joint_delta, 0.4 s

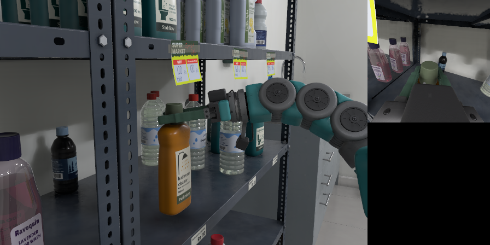R joints 11 -7 4 17 30 21 -28, 426 43 1104, 93 33 -17, 34 -94 1, 43. Torso joints 102. Camera 43 653 1224, 48 -86 -18, -87 -49 0

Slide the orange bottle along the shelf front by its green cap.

R500501500499501501501490
